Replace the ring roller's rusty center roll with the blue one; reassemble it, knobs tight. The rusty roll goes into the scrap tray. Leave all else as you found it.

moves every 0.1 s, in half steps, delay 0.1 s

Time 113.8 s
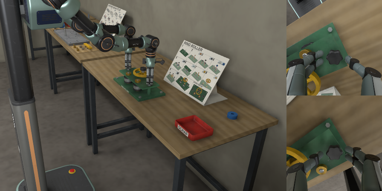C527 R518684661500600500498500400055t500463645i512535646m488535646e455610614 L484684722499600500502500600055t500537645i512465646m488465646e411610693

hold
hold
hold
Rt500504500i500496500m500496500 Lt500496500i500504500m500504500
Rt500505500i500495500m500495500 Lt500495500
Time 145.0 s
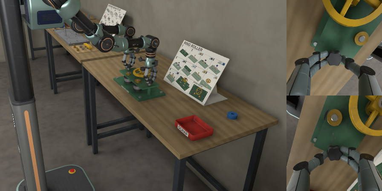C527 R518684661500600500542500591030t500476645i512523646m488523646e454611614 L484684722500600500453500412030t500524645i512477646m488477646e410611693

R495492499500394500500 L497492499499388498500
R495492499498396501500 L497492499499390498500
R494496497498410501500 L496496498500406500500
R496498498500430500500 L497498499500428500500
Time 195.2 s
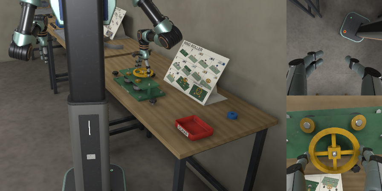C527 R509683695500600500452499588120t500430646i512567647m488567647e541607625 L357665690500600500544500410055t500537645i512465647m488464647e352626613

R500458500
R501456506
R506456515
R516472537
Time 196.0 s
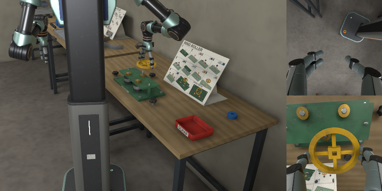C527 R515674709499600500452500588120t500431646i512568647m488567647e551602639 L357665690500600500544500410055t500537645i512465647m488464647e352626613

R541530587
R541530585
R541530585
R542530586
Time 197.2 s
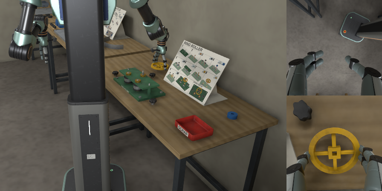C527 R540698763499600500452500588120t500431646i512568647m488567647e523615689 L357665690500600500544500410055t500537645i512465647m488464647e352626613

R502526496
R500518496
R499508498
hold
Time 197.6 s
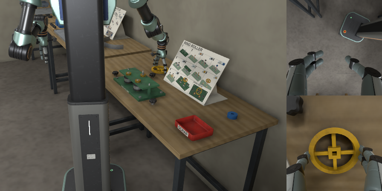C527 R541705763499600500452499588120t500430646i512567647m488567647e521614693 L357665690500600500544500410055t500537645i512465647m488464647e352626612

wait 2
R499502498t500514503i500489502m500489502
Rt500501500i500501500m500501500
Rt500499500i500502500m500502500
Rt500498500i500503500m500503500
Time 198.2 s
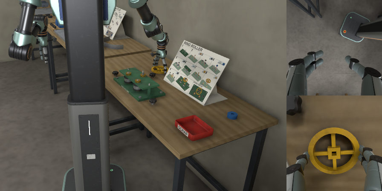C527 R541705763500600501452499588122t500429646i512568647m488568647e520613694 L357665690500600500544500410055t500537645i512465647m488464647e352626613

Rt500498501i500503501m500503501
hold
Ri500501500m500501500
hold
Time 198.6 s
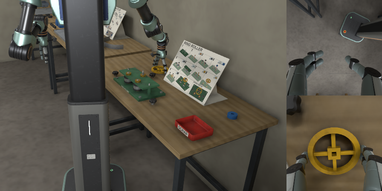C527 R541705763500600500452499588126t500425646i512572647m488572647e520613694 L357665690500600500544500410055t500537645i512465647m488464647e352626613

R501486497
R501468497
R498450497500502500500i500501500m500501500
R495434491500506500500t500499500
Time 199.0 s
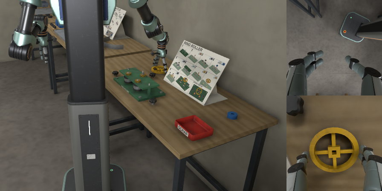C527 R541702763500600500452499588126t500426646i512572647m488572647e522614691 L357665690500600500544500410055t500537645i512465647m488464647e352626613

R488432475500516500500i500501500m500501500
R474440450498528501500m500501500
R462450434498540501500
R454464420500548500500
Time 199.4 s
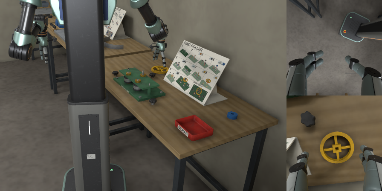C527 R538689758500600500463500593126t500425646i512574647m488574647e529617679 L357665690500600500544500410055t500537645i512465647m488464647e352626613

R451474410498554501500
R451476410499556503500
R450476413499556503500
R449478411498556501500
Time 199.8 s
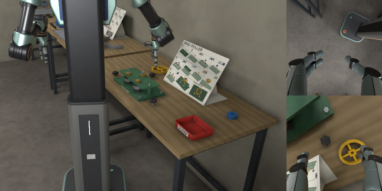C527 R528682740500600501501499600126t500424646i512574647m488574647e536617661 L357665690500600500544500410055t500537645i512465647m488464647e352626613

R452478412498556501500
R452478412498554501500
R452478412498554501500
R451476410498556501500
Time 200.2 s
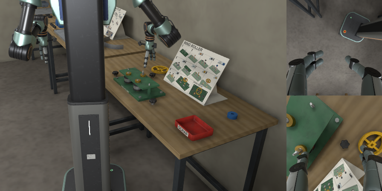C527 R517677720500600500542500591126t500424646i512574647m488574647e542612645 L357665690500600500544500410055t500537645i512465647m488464647e352626613

R452476412500556500500
R450478413500556500500
R454488420498550501500
R464512437498540501500
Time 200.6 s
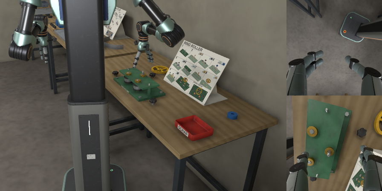C527 R505672699500600500579500562126t500424646i512574647m488574647e542607627 L357665690500600500544500410055t500537645i512465647m488464647e352626613

R477534460498526501500
R489546481500512500500
R497552495
R500556500
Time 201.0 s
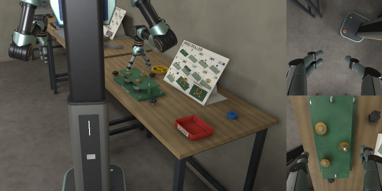C527 R501678691500600500588500548126t500424646i512574647m488574647e532611619 L357665690500600500544500410055t500537645i512465647m488464647e352626613

R501552502
R500540500
R499528498
R500512500500500500500
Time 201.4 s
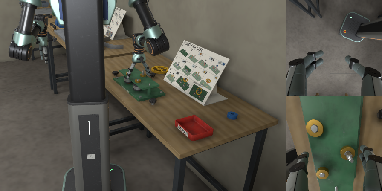C527 R501689691500600500588500548126t500424646i512574647m488574647e524616617 L357665690500600500544500410055t500537645i512465647m488464647e352626613

R500502500
hold
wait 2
Rt500505500i500495500m500495500
hold
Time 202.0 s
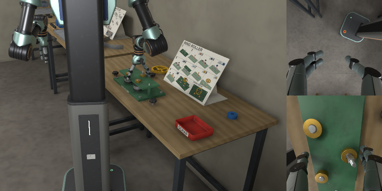C527 R501691691500600500588500548126t500424646i512574647m488574647e522616617 L357665690500600500544500410055t500537645i512465647m488464647e352626613

Rt500504499
Rt500502499i500497499m500496499
Rt500503499i500496499
Rt500503500i500496500m500496500
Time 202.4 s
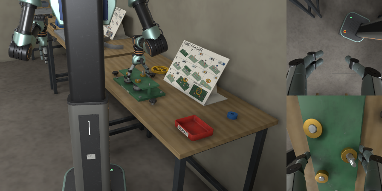C527 R501691691500600500588500548120t500430646i512568647m488568647e522616617 L357665690500600500544500410055t500537645i512465647m488464647e352626613

Rt500504500i500501500m500501500
R499498498t500507502i500493502m500493502
Rt500517504i500484503m500484503
Rt500527503i500476503m500476503
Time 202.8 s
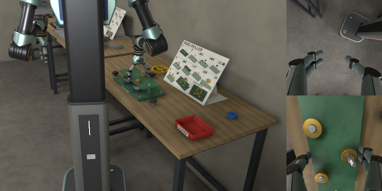C527 R501691691500600500588500548116t500433646i512566647m488566647e523616617 L357665690500600500544500410055t500537645i512465647m488464647e352626613

Rt500527503i500476503m500476503
Rt500528503i500476503m500476503
R499498498
R499492498t500528502
R499486498
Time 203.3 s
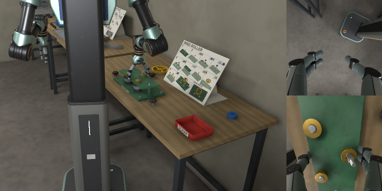C527 R501691691500600500588500548114t500434646i512565647m488565647e523616617 L357665690500600500544500410055t500537645i512465647m488464647e352626613

R499480498
R497472499
R497464499
R497452499
